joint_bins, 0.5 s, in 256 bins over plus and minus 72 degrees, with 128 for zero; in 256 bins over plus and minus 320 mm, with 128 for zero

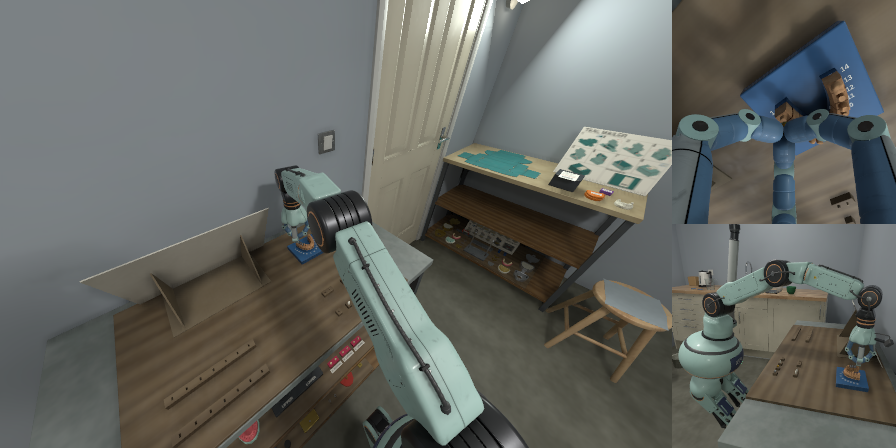R joints 13 50 47 2 74 143, 632 -149 76, -1 0 -100, -91 -40 1, 3, tips 0 -10 132, 8 5 133, -8 4 133. Torso joints 239. Base. Camera 41 154 650, 60 -51 -61, -64 -77 0

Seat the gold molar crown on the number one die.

128 129 129 128 127 128 0 128 128 128 128 128 128 128 128 128 128 128 128 128
